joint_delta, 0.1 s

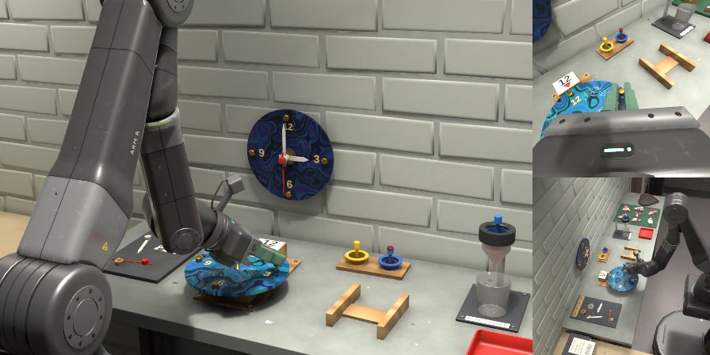R joints -1 45 123 -135 46 -11, 546 -58 84, 66 -50 -57, -60 -80 0, 11. Torso joints 482. Base. Camera -513 -598 649, 84 44 -33, 45 -89 -4

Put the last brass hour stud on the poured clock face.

R500519499489513516497
